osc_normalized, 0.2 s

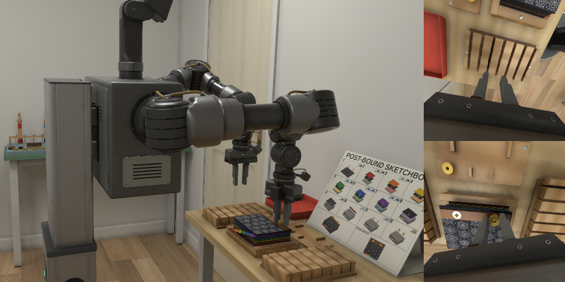R 513 -59 76, 0 0 -100, 30 -95 0, 24. L 510 217 128, 0 0 -100, -100 1 0, 26. Base. Camera -238 -1144 544, 41 89 -17, 91 -41 3

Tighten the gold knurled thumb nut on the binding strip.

[0.000, 0.000, 0.000, -0.001, 0.000, -0.004, 0.29, 0.000, 0.000, 0.000, 0.000, 0.000, 0.000, 0.53, 0.000, 0.000, 0.000]
